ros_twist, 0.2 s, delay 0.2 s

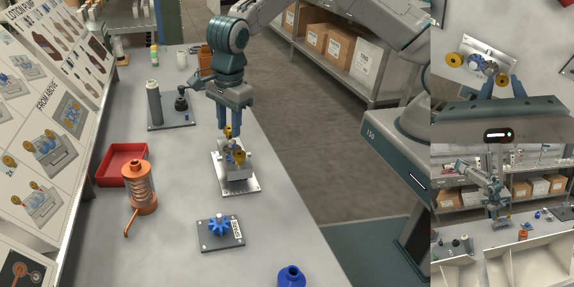R 582 -32 898, 0 -1 -100, 55 -83 1, 38. Base. Camera 681 594 1296, -8 -81 -57, -99 13 -4

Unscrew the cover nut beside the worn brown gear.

twist: {linear: {x: 0.004, y: 0.010, z: -0.005}, angular: {x: 0.06, y: 0.00, z: -1.60}}
gripper: {position: 0.038}
cmd_vel: {linear: {x: 0.000, y: 0.000}, angular: {z: 0.00}}
